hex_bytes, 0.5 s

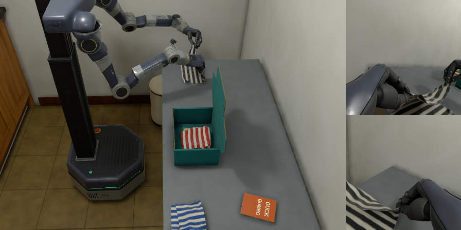R 129 1129 1565, 17 90 40, 95 -25 16, 0, tips 12 47 124, 23 49 125, 3 52 127, -12 49 120, -27 49 110. L 127 1137 1792, 6 48 -87, -93 35 13, 0, tips 13 -39 125, 21 -51 126, 4 -49 125, -13 -47 122, -28 -49 109. Base. Camera 2044, 0 69 72, 100 0 0

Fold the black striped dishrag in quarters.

84370A830741767731FF880080080080080080080080080080080080080080080080F8E47F37F36E4A20FFF800800800800800800800800800800800800800800800800800800
